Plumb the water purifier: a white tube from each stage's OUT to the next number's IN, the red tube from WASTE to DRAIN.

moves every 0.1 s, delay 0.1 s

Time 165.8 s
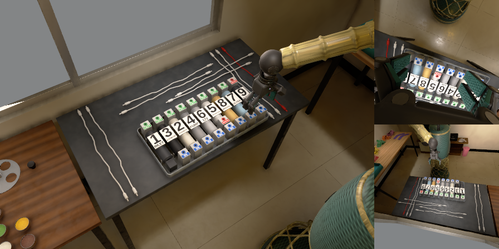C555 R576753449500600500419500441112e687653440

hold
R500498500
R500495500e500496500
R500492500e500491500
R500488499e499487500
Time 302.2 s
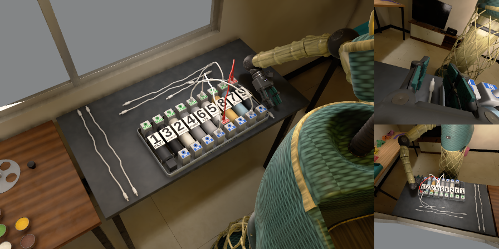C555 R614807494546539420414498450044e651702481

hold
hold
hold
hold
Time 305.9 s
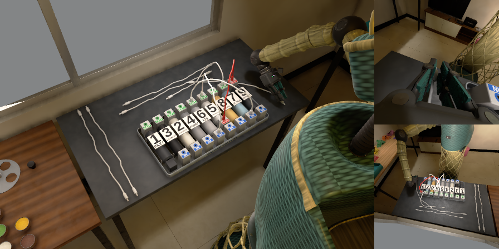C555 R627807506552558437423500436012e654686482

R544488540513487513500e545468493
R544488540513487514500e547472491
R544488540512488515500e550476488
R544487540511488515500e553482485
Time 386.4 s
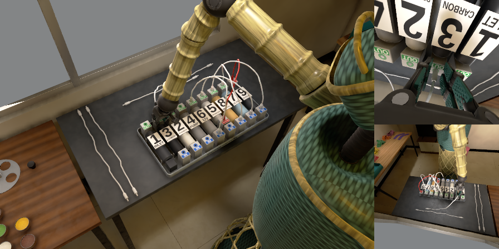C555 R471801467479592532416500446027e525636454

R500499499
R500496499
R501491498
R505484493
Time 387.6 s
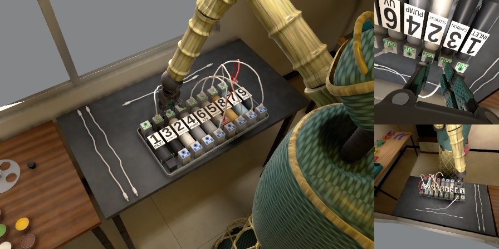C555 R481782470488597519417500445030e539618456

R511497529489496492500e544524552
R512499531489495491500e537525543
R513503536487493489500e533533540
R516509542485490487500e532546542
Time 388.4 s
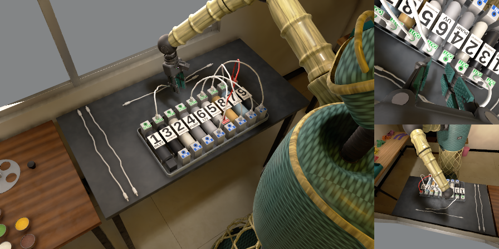C555 R495786504524595479436499423033e568648492

R515515549490474480503e462552492
R514514546493473480500e460549486
R514514543495472480500
R513513540498470481500
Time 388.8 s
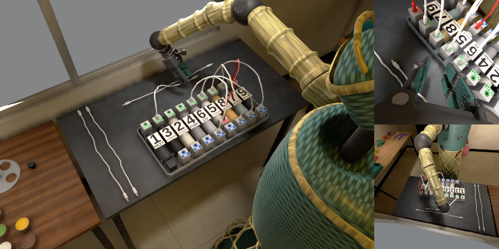C555 R502792526557580480469499405036e555671491

R510512537500469481504
R509510534502469482500
R508510532504468483500
R508510531506467484500e483509485
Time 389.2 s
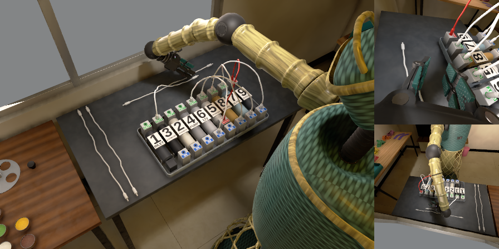C555 R508797542579561508512499401040e541687483

R507512528507468486503
R506514524507472489500
R504516517506477491500
R502517511505483494500
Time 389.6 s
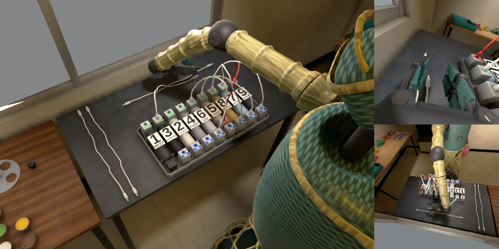C555 R512803554578543545551499414043e535691478

R499516506504489497500
R498513502
R499508500
hold
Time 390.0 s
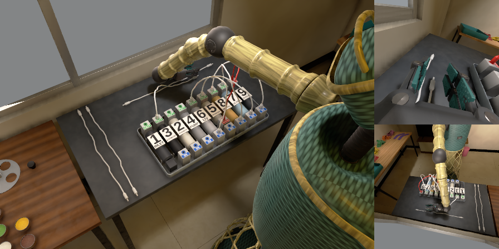C555 R513809556574538556561500421043e532696476

hold
hold
hold
hold
R500507498500500500489
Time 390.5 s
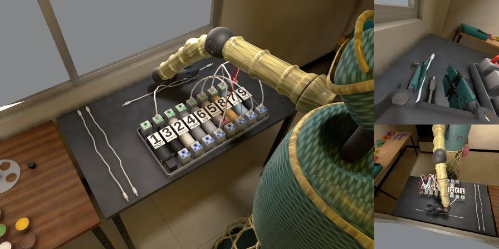C555 R513809556573538557561500421043e532696475

R501515496500501501481
R502521495e502520500
R502521496499501500500
R502517498
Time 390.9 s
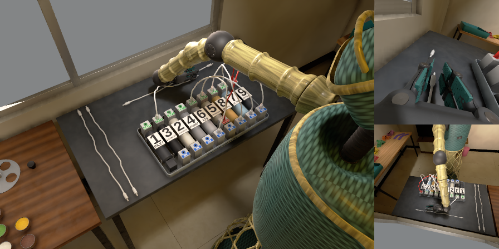C555 R513815555573538556560501420024e532701475

R500510499
hold
hold
hold
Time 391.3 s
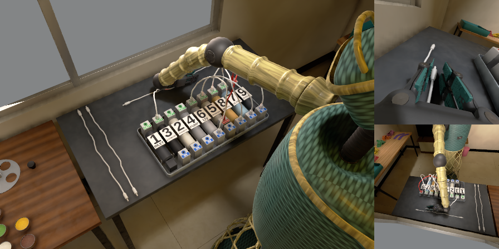C555 R514820554574539555560500420024e533707474

hold
hold
R502501500501499500500
R503502501
R502503501
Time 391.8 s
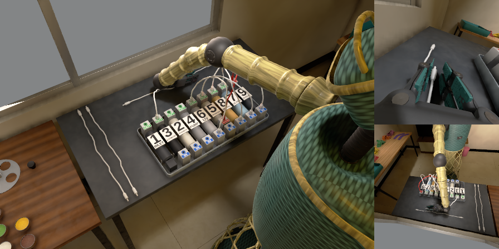C555 R514820554574538556560500420024e533707474

R502504501
R502504500500499500500
R501504500500499500476
hold
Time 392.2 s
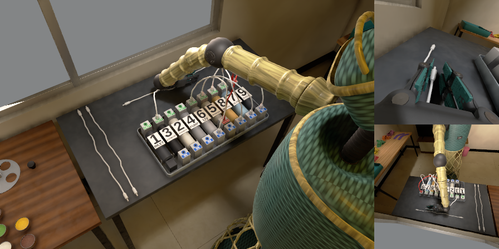C555 R514820555573538556561500421024e533707474

R501504501
hold
hold
hold
hold
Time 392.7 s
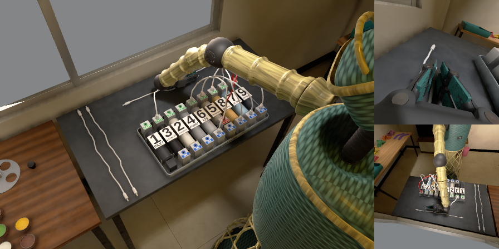C555 R514820554573538557561500421012e533707474

hold
R501500501
R501495501500500501500
R500485499499500502500
R498476494497501504500
R495468486493501508500e511448515
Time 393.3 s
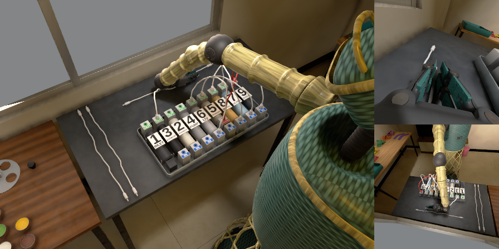C555 R515818555572539557562500421012e533702475

R493466479489501513500
R490465472485502519500
R488466464482504523500
R487466459481506524500e551439525
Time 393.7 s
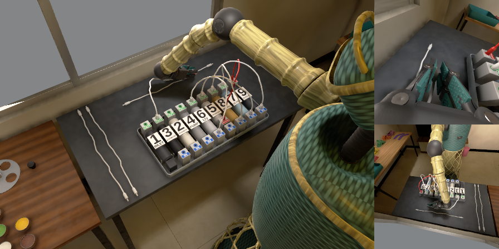C555 R511805546563560549561501421012e540676482

R487466458482507524500e557450525
R489466457483508525500e560457523
R491466456484510524500e562465521
R494467454486513523500e561473518
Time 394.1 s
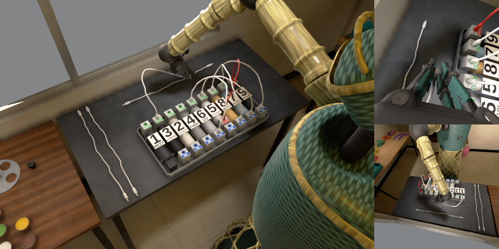C555 R506790528539588526553502415012e563652491

R496468453488515522500e560478515
R499470451490518521500e557479511
R502474450491521521500
R506483449494523520500
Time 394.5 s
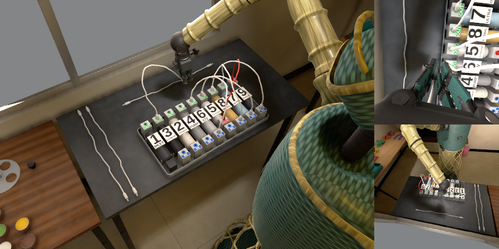C555 R503777507510599506533502405012e588640497

R509491450496524517500
R509497457498522513500e506472488
R508501467499519509500e491472484
R508504472500517507500e486477485
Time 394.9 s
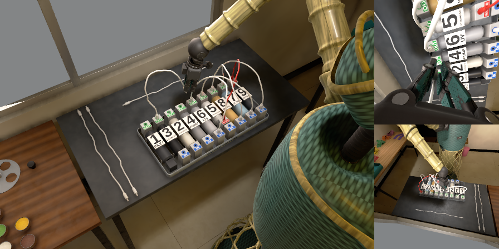C555 R506772487485599502498502400012e598629494

R509504473500516506500e495490493
R510505473500517506500e509508506
R510505474500518505500e522525518
R510505474501518505500e526538523
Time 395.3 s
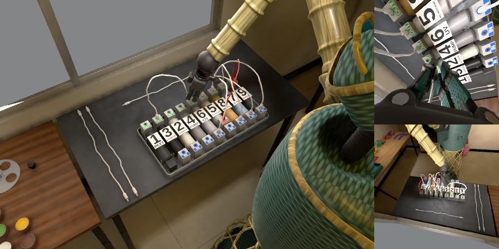C555 R510773475476597508473501404012e597625492

R512506470502522505500e527550526
R514507465502528505500e515551522
R516506463503531505500e494540513
R516506462503532504500
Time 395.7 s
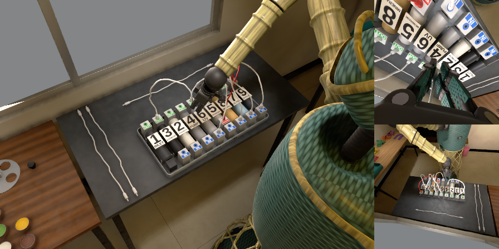C555 R515776462474595519442501418012e606644501

R515507463502533503500
R515507465501533501500
R515508469501532501500
R513510472501530500500
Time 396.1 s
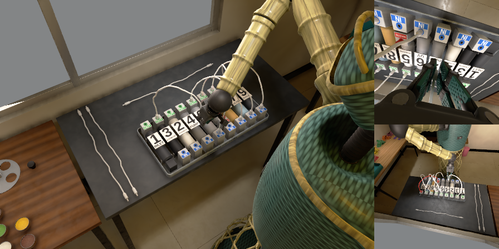C555 R522778446483593533411500455012e592655502

R510515478500525500500
R507522485500518500500
R505526491500510500500e483525499
R502525496499504500500e490523499
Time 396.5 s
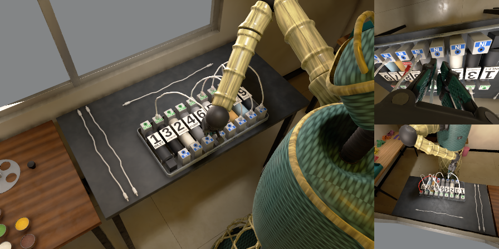C555 R527785437497592539400500491012e578664500

R501519499e496516500
R500512500e498509500
R500506499e499505500
hold
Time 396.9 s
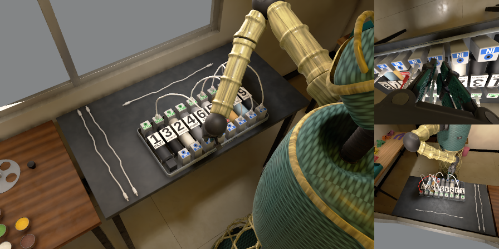C555 R527794436498593538400500495012e574671500

R500499500
hold
hold
R500500499501501500500
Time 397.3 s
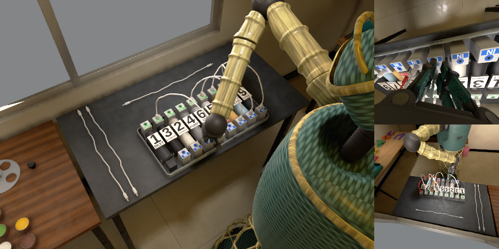C555 R527794436498593538400500494012e574672500

R500501500
R500503500
R500505500
R501505500
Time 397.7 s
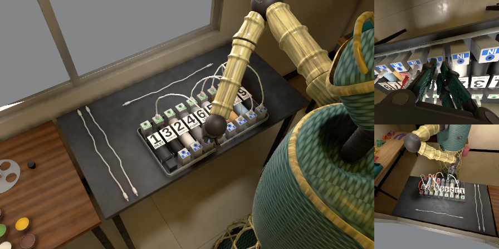C555 R527795436498592539400500495012e574673500

R500505500
R499505500
R500505500
R500505500
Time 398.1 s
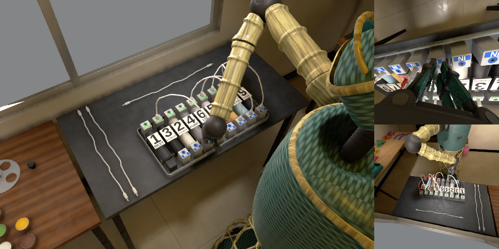C555 R527797436498592539400500495012e573674500

R500505499
R501507500499500500500
R501508500498500500500
R501509500
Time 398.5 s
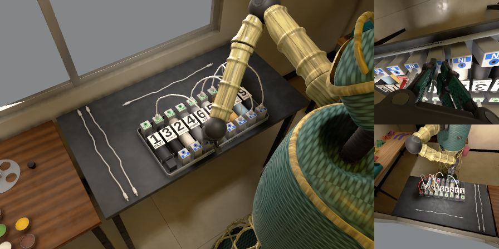C555 R527799436498592539400499495012e572675500

R501508499497500499500
R501509499
R501510499
R501511499
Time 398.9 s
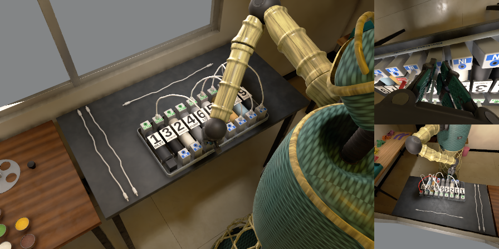C555 R527800436498592539400499495012e572676500

R501512500496500499500
R501513500
R501515500
R501516500
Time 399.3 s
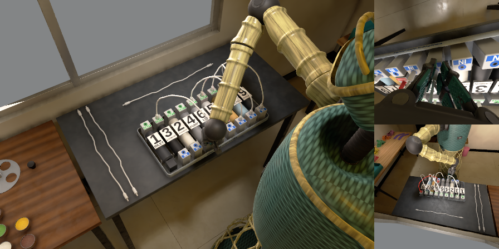C555 R527800436498592539400500495012e571676500

R499500501500500500500
hold
hold
hold
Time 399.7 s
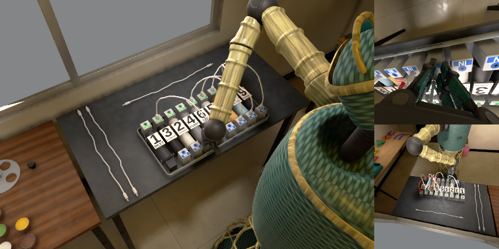C555 R527801436498592539400500495012e571677499

hold
hold
R500495500
R500494500
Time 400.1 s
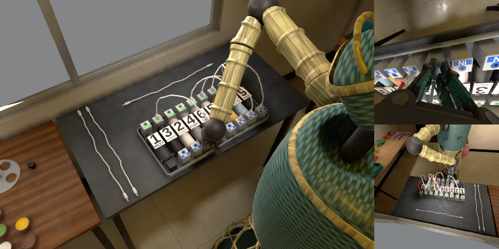C555 R527801436498592538400500495012e571677500

hold
hold
R499498499502500500500
R499501499501500500500
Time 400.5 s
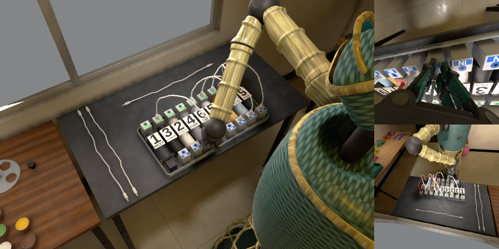C555 R527801436498593538400500495012e572676500

R499505499
R499508499499500500500
R499512499
R499515499
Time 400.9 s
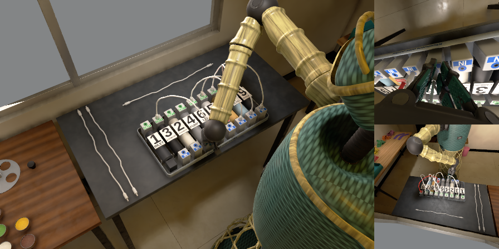C555 R527801436498592540400500496012e570677499

R500515499496499500500
hold
hold
hold
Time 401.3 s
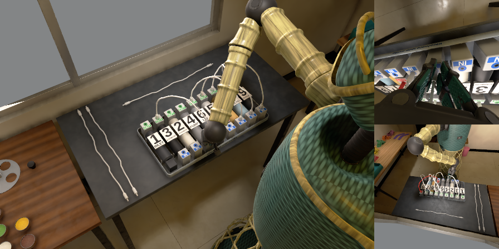C555 R527801436498591541400500496012e569677499

hold
R499511499
R499507499496499500500
R499503500497500500500
R499499500498500500500
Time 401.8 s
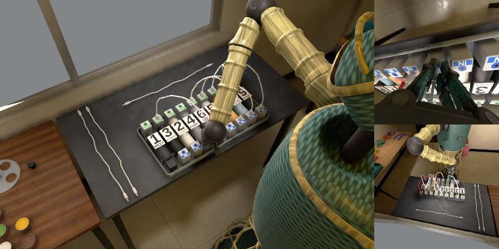C555 R527801436498591541400500495012e569677499

hold
hold
R499499499
hold
hold
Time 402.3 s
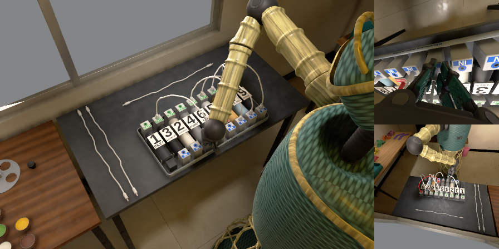C555 R527801436498592539400500496012e570676499

R500500500500500500500
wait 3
R500500500500500500514
hold
hold
R500500499
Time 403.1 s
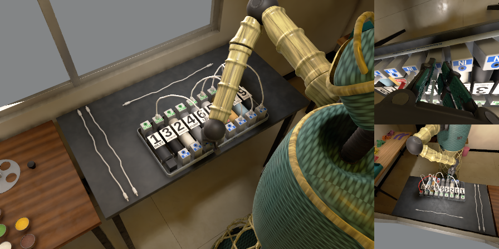C555 R527801436498592539400500496026e570676499

R500499499
R500495497
R500490494501499501500
R500484489
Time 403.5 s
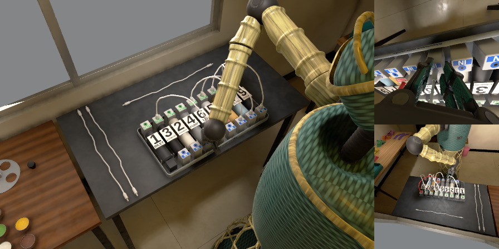C555 R527800435498592539400500496026e570676499

R498480484499500500503
R493478477495499499500
R485481474490497499500e499489498
R473488472484495498500e504497501
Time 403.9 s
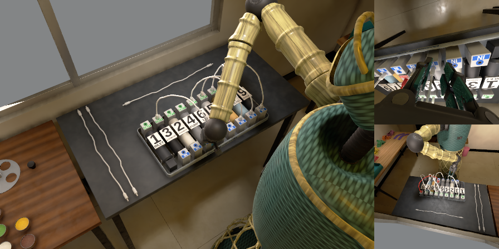C555 R526792429497593537400499494029e568671498

R463496472479493497500e506502504
R454502474474491496500e506511504
R449506475471491495503e502519503
R447508476470491494500e496529501
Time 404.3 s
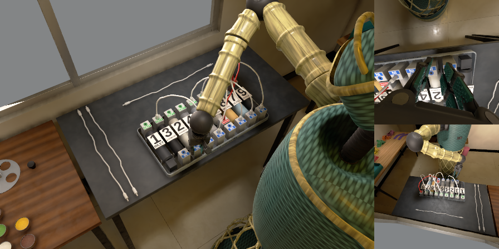C555 R511789417499600508401501484029e569671498

R446508476470490494500
R445509476470490493500e484551494
R444510476470491492504e477563487
R445512477471491490500e469566478
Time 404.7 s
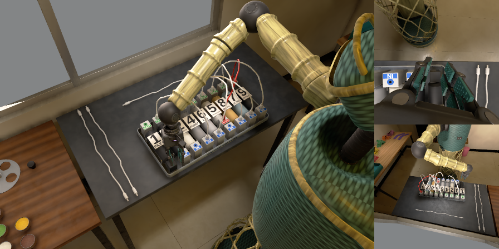C555 R487792407512593466405501470032e563687496

R447512477472491489503e463565469
R449511477474492489500e458560460
R452513478476493490503e456556453
R457515480479493490500e456550447
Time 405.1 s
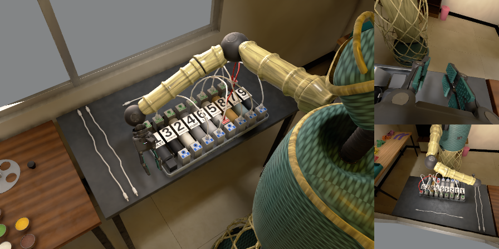C555 R464797397532569435410501457040e546714483

R462518482482494490500e457544442
R470520486486495492500e466535446
R480521490491497495500e476527457
R491517495495499498500
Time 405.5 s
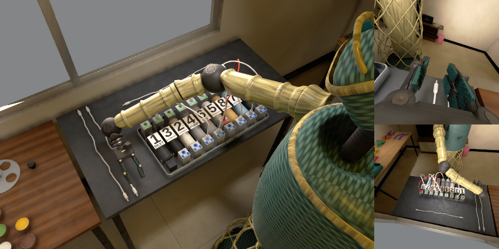C555 R447803391547543423414500449043e528732460

R498513498
R501508500
R500503500501500500500
R500500500
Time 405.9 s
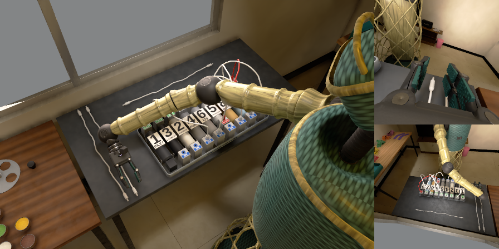C555 R445809389548538421415499448043e525737453

hold
hold
hold
hold
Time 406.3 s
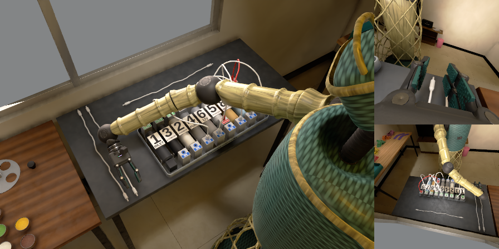C555 R445809389548539421415500448043e525737453

R499508500500499500491e496501488
R498516499500499499483
R497522498
R499524498
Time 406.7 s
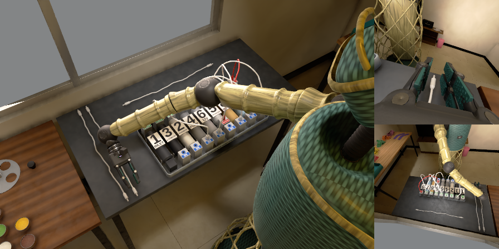C555 R444812389549538422415500447025e523738448

R499518500
R500513500
R500507499
R500504499500499500500
